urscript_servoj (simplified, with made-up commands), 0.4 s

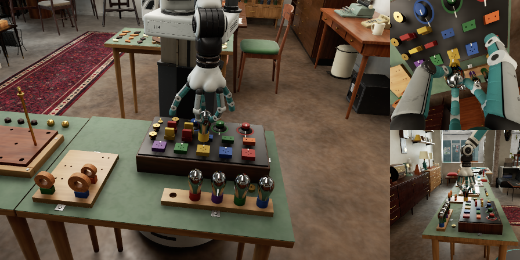R joints -28 36 106 0 38 -1, 522 242 213, 0 0 -100, 88 47 0, 36, tips 0 -24 145, 90 -29 145, 15 22 146, -15 22 146, -89 -29 145. Torso joints 812. Base. Camera 1265 424 633, -82 -23 -53, -29 96 3
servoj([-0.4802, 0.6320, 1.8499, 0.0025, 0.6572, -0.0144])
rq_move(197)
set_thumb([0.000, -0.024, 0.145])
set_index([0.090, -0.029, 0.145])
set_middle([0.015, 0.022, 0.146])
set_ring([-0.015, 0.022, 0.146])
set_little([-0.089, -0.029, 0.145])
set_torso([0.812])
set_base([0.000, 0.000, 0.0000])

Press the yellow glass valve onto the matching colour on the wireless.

servoj([-0.4878, 0.6719, 1.8974, 0.0062, 0.5591, 0.0074])
rq_move(221)
set_thumb([0.000, 0.002, 0.128])
set_index([0.089, -0.029, 0.145])
set_middle([-0.001, 0.000, 0.130])
set_ring([0.000, 0.001, 0.131])
